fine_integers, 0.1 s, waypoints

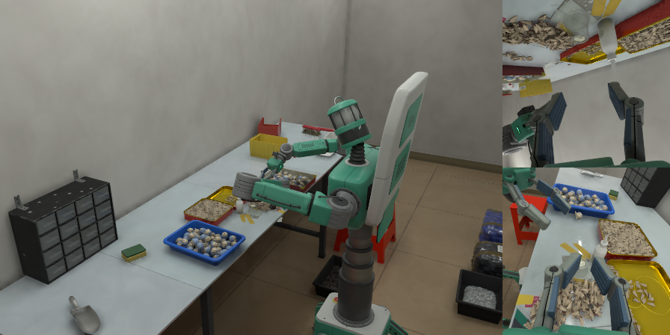R 583 -176 326, 16 90 -41, 98 -18 0, 17. L 533 -49 314, 77 -45 -45, 51 86 -1, 58. Base. Camera -473 1812 1346, 45 -80 -39, -87 -49 -1
58276,-17606,32607,-16683,-13911,-10822,1702,53312,-4856,31355,5371,19868,-3384,5824,0,0,0

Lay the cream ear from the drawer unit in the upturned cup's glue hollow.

58077,-19262,34020,-16614,-13939,-10799,5701,53295,-4879,31351,5345,19861,-3222,5826,8,-9,5
